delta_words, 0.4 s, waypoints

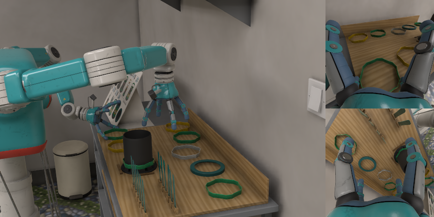R -9 435 1319, 0 100 0, -34 0 94, 126, tips 0 -73 123, 72 0 123, 0 72 123, -72 0 123. L -237 587 1803, 95 14 -27, -10 -69 -71, 126, tips 0 91 111, 91 0 111, 0 -89 112, -91 0 111. Base. Camera 1492, -1 29 96, 100 4 0

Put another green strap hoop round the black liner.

R right 0 tipaway 0 L right 2 down 1 tipaway 0t500495503i495500504m500504504r504500503
